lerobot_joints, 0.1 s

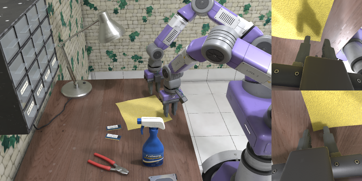R joints 27 48 11 94 -45 41 -94, 479 -310 769, 0 0 -100, 94 33 0, 29. L joints -27 68 9 89 -40 42 -8, 419 -122 770, 0 -1 -100, -96 -29 0, 29. Torso joints 183. Camera 580 847 1558, 0 -83 -56, -100 2 -2
{"right_j1.pos": 26.8, "right_j2.pos": 48.0, "right_j3.pos": 11.4, "right_j4.pos": 94.1, "right_j5.pos": -44.7, "right_j6.pos": 40.6, "right_j7.pos": -93.7, "right_grip.pos": 31, "left_j1.pos": -26.6, "left_j2.pos": 67.6, "left_j3.pos": 8.9, "left_j4.pos": 89.0, "left_j5.pos": -39.7, "left_j6.pos": 41.5, "left_j7.pos": -8.1, "left_grip.pos": 31, "t1.pos": 183.1}

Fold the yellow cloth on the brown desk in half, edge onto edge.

{"right_j1.pos": 26.8, "right_j2.pos": 47.9, "right_j3.pos": 11.4, "right_j4.pos": 94.1, "right_j5.pos": -44.7, "right_j6.pos": 40.6, "right_j7.pos": -93.6, "right_grip.pos": 31, "left_j1.pos": -26.6, "left_j2.pos": 67.7, "left_j3.pos": 8.9, "left_j4.pos": 89.0, "left_j5.pos": -39.7, "left_j6.pos": 41.5, "left_j7.pos": -8.1, "left_grip.pos": 31, "t1.pos": 183.1}
